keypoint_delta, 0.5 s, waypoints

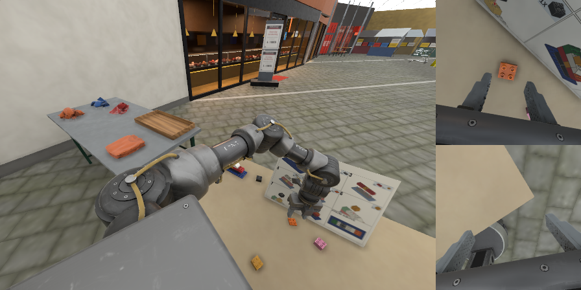R 584 530 -178, 0 100 0, 55 0 -83, 110. L 348 631 339, 0 100 0, 99 0 -12, 52. Base. Head 56 36. Camera 693, 0 59 81, 100 0 0

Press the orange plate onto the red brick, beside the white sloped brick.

R500500500 L499520501499499500499499499 B500500500
